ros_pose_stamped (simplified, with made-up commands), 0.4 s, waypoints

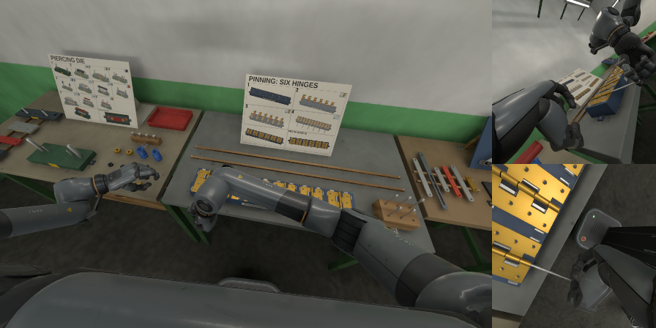R 345 213 45, 13 81 -57, -26 -53 -81, 0, tips 17 36 107, 25 54 109, 6 45 63, -14 42 57. L 438 370 95, 37 -52 -77, -45 63 -64, 15, tips 17 -24 108, 26 -68 109, 6 -44 75, -13 -40 67. Base. Head 6 54. Camera 123 8 676, 59 6 -81, 10 -99 0
right_pose: {position: {x: 0.3448, y: 0.2127, z: 0.0454}, orientation: {x: -0.875, y: 0.147, z: 0.002, w: 0.462}}
right_gripper: {position: 0.0000}
right_thumb: {thumb_x: 0.0172, thumb_y: 0.0356, thumb_z: 0.1074}
right_index: {index_x: 0.0245, index_y: 0.0538, index_z: 0.1092}
right_middle: {middle_x: 0.0056, middle_y: 0.0448, middle_z: 0.0631}
right_ring: {ring_x: -0.0135, ring_y: 0.0425, ring_z: 0.0570}
left_pose: {position: {x: 0.4385, y: 0.3696, z: 0.0947}, orientation: {x: -0.288, y: 0.896, z: -0.322, w: 0.104}}
left_gripper: {position: 0.0151}
left_thumb: {thumb_x: 0.0169, thumb_y: -0.0244, thumb_z: 0.1078}
left_index: {index_x: 0.0259, index_y: -0.0680, index_z: 0.1093}
left_middle: {middle_x: 0.0056, middle_y: -0.0439, middle_z: 0.0746}
left_ring: {ring_x: -0.0131, ring_y: -0.0402, ring_z: 0.0665}
base: {forward: 0.0000, left: 0.0000, turn_left: 0.000}
head: {pan: 0.100, tilt: 0.940}

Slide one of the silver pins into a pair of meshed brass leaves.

right_pose: {position: {x: 0.3864, y: 0.2094, z: 0.0463}, orientation: {x: -0.874, y: 0.153, z: 0.004, w: 0.461}}
right_gripper: {position: 0.0002}
right_thumb: {thumb_x: 0.0182, thumb_y: 0.0406, thumb_z: 0.1054}
right_index: {index_x: 0.0245, index_y: 0.0458, index_z: 0.1032}
right_middle: {middle_x: 0.0056, middle_y: 0.0448, middle_z: 0.0630}
right_ring: {ring_x: -0.0134, ring_y: 0.0425, ring_z: 0.0569}
left_pose: {position: {x: 0.4386, y: 0.3696, z: 0.0946}, orientation: {x: -0.288, y: 0.896, z: -0.322, w: 0.104}}
left_gripper: {position: 0.0157}
left_thumb: {thumb_x: 0.0169, thumb_y: -0.0237, thumb_z: 0.1086}
left_index: {index_x: 0.0258, index_y: -0.0681, index_z: 0.1093}
left_middle: {middle_x: 0.0056, middle_y: -0.0443, middle_z: 0.0743}
left_ring: {ring_x: -0.0133, ring_y: -0.0402, ring_z: 0.0666}
base: {forward: -0.0002, left: 0.0000, turn_left: 0.000}
head: {pan: 0.103, tilt: 0.940}
